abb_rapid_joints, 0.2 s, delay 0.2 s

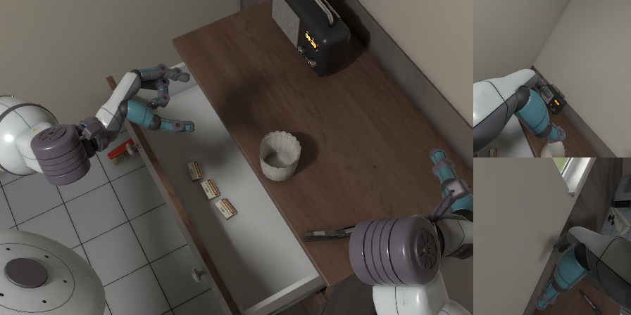R joints 87 103 0 123 -105 104 -26, 509 -592 1327, 92 -2 -40, -21 -88 -43, 119, tips 21 -14 152, 30 130 154, 6 130 155. L joints 121 34 -53 139 38 -88 134, 616 -75 1211, 41 -83 -37, -91 -39 -13, 58, tips 22 -3 153, 22 -109 155, 8 -54 93. Torso joints 272. Camera 44 -377 2102, 47 16 -87, 29 -96 -3
T_ROB_R: MoveAbsJ [87.3,102.7,0.4,122.6,-105.3,104.3,-26.2], vmax, fine, tool0;
T_ROB_R: g_MoveTo 119.0;
T_ROB_R: Set_thumb [21.2,-13.5,151.9];
T_ROB_R: Set_index [30.0,129.5,153.6];
T_ROB_R: Set_middle [5.7,130.2,154.5];
T_ROB_L: MoveAbsJ [120.8,34.1,-53.1,138.8,38.4,-88.4,134.1], vmax, fine, tool0;
T_ROB_L: g_MoveTo 58.2;
T_ROB_L: Set_thumb [21.7,-2.9,153.4];
T_ROB_L: Set_index [21.6,-109.1,154.5];
T_ROB_L: Set_middle [8.2,-53.9,93.2];
Set_torso [271.6];

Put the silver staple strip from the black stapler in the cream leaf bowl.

T_ROB_R: MoveAbsJ [87.7,102.6,0.0,122.7,-105.4,104.4,-26.3], vmax, fine, tool0;
T_ROB_L: MoveAbsJ [118.2,33.1,-56.6,135.4,42.3,-74.5,121.3], vmax, fine, tool0;
T_ROB_L: g_MoveTo 34.7;
T_ROB_L: Set_thumb [21.6,-19.4,153.4];
T_ROB_L: Set_index [21.5,-91.3,154.7];
T_ROB_L: Set_middle [8.2,-53.9,93.1];
Set_torso [272.5];
